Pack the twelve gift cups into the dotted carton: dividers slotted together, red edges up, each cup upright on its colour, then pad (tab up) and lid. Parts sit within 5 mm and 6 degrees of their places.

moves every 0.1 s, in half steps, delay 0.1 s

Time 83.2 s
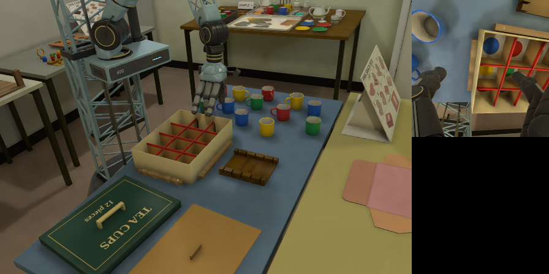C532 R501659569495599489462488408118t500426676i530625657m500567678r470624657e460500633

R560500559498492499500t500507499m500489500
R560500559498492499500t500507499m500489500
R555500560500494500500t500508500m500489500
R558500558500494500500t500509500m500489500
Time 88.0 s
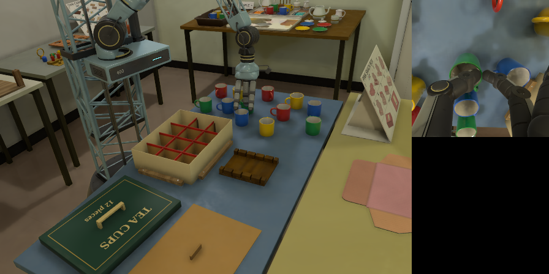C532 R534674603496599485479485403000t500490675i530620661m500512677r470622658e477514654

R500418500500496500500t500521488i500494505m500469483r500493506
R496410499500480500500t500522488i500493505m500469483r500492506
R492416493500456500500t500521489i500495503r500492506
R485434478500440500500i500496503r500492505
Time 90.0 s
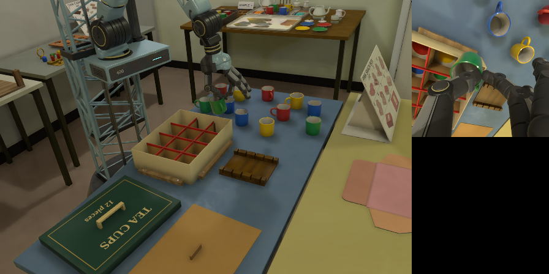C532 R505649560515599499599485499000t500491675i530600675m500511676r470597676e434492606

R463500447502444501500
R461500442502440501500
R459500437500436500500
R457498434500436500500
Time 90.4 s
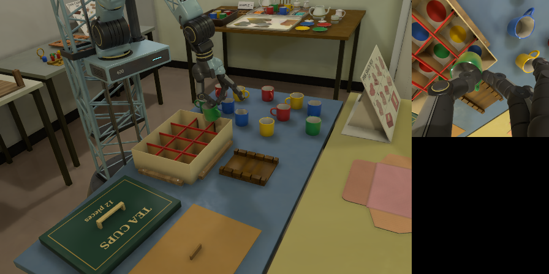C532 R497648548513599506590486542000t500491675i530600675m500511676r470597676e426495593

R457500436502434501500
R457500436502434501500
R457502436500436500500
R459504437500436500500
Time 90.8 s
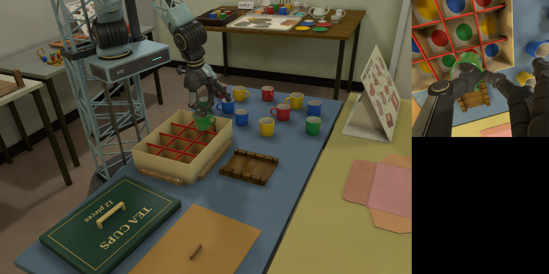C532 R487648534508599512559485579000t500491675i530600675m500511676r470597676e419499580

R460512439500436500500
R465522443500438500500
R473526457500448500500
R485518478500470500500
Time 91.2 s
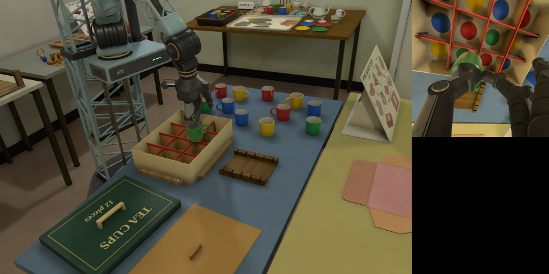C532 R480653522503599515519485597000t500491675i530600675m500511676r470597676e414506569

hold
hold
hold
R502518494497500501500
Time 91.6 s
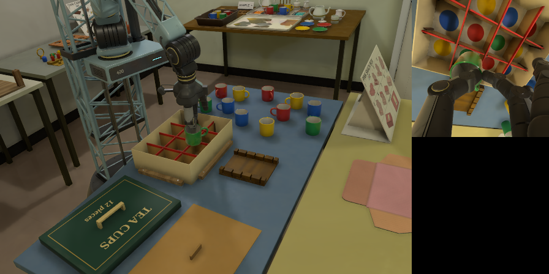C532 R479653522502599515515485598000t500491675i530600675m500511676r470597676e414507568

R503536491
R505548493500498500500
R502554501
R499558504e520526479
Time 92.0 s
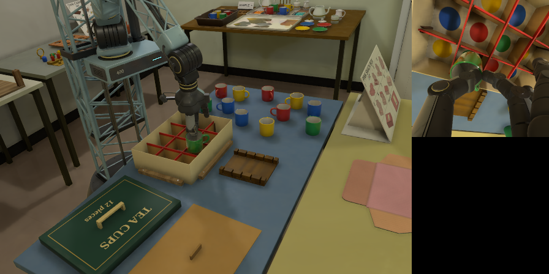C532 R480663520501599515514485598000t500491675i530600675m500511676r470597676e417512563

R501558504
R499546502
R499534502t500516492m500476488
R500518500t500505498m500491497
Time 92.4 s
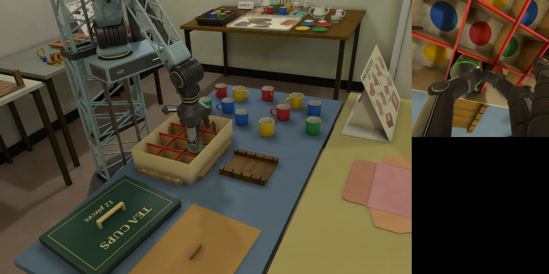C532 R480674521502599515514485598000t500491675i530600675m500511676r470597676e420517559

R500510500t500499500m500500501
Rm500501500
Rt500499499
Rt500500499m500501499
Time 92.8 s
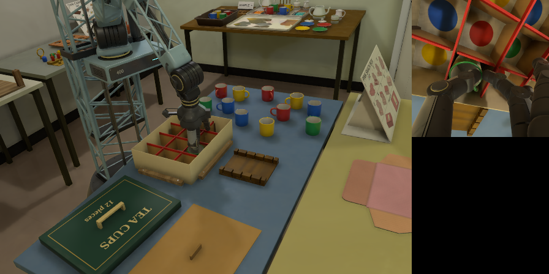C532 R480675521502599515514485598000t500489675i530600675m500513677r470597676e420518559

Rt500498499m500502499
Rt500498500m500503500
R500496500m500502500
R500482500t500494501i500507496m500506501r500508496
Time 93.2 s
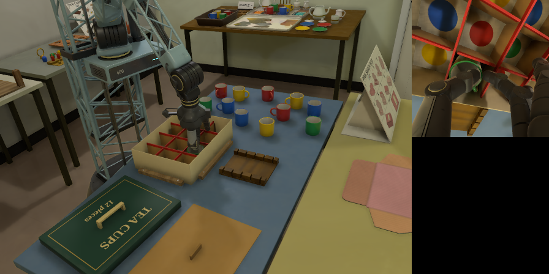C532 R480675521502599515514485598004t500487675i530600675m500514676r470597676e420518559

R501464503t500493501i500514491m500507501r500516491
R509442516500494500500i500518488m500504501r500520487
R520430533500486500500i500516488m500501501r500515489
R536444559502480501500t500498500i500511491m500499500r500510492
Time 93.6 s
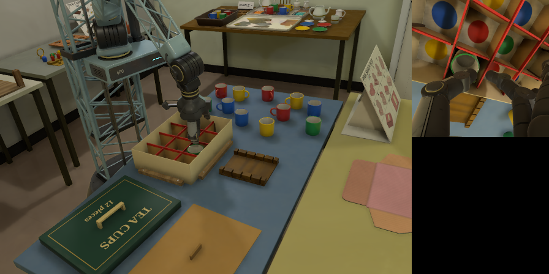C532 R482663524501599514509486599016t500481676i530617663m500520678r470615665e418511565

R550470581502476501500i500507494m500498500r500509492
R558490590502474501500t500499500m500499500r500508493
R557498592502474501500
R558500590502474501500i500501499
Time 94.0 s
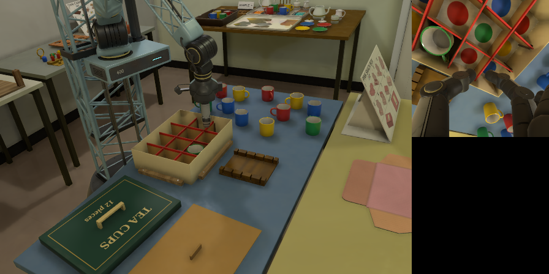C532 R493659543498599515490485598016t500480676i530624657m500519678r470622660e424508571

R559502593502474501500
R559500593502474501500e543498528
R559500593502474501500e545500528
R559500593503474499500e544502526
